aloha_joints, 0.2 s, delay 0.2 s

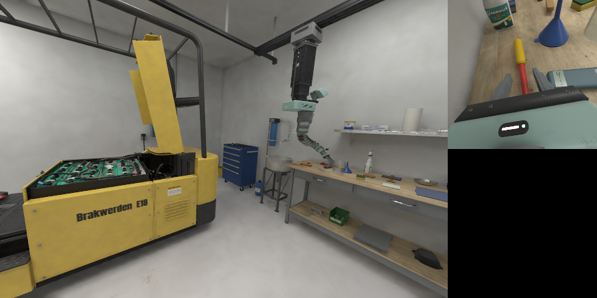R joints -56 17 18 6 -29 -29 97, 729 37 165, 28 -72 -64, -93 -36 0, 54. Torso joints 440. Base. Camera -1305 -1399 561, 31 94 -14, 95 -30 5
[-0.975, 0.304, 0.307, 0.107, -0.513, -0.509, 1.698, 0.49, 0.440, 0.000, 0.000, 0.000]

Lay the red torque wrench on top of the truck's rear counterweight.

[-0.848, 0.336, 0.241, 0.047, -0.639, -0.453, 1.798, 0.49, 0.440, 0.000, 0.000, 0.000]
